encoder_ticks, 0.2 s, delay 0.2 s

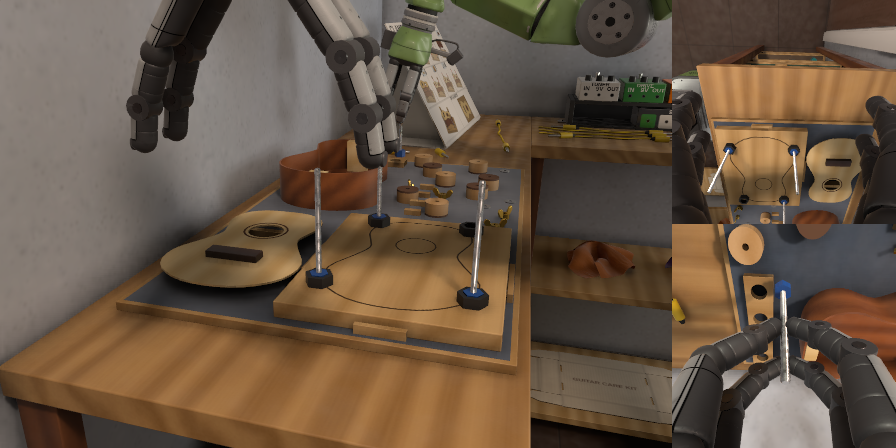R joints 19 2 32 79 144 122 26, 550 -331 118, 26 2 -97, -8 100 0, 1, tips 18 -8 146, 18 9 147, -18 7 146, -18 -4 146. L joints 27 -5 70 53 75 -165 -131, 477 393 221, 0 0 -100, 100 1 0, 126, tips 18 74 147, 18 -74 147, -18 -74 147, -18 74 147. Torso joints 778. Base. Camera 324 726 293, 28 -90 -34, -95 -30 0
2264,2073,2409,2944,3684,3441,2341,1,18,-8,146,18,9,147,-18,7,146,-18,-4,146,2350,1995,2848,2648,2906,169,561,126,18,74,147,18,-74,147,-18,-74,147,-18,74,147,778,0,0,2048

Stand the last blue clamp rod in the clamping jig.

2160,1930,2473,3065,3650,3513,2256,0,18,1,142,18,-5,141,-18,-5,141,-18,9,140,2349,1996,2846,2648,2905,170,561,126,18,74,147,18,-74,147,-18,-74,147,-18,74,147,778,0,0,2048
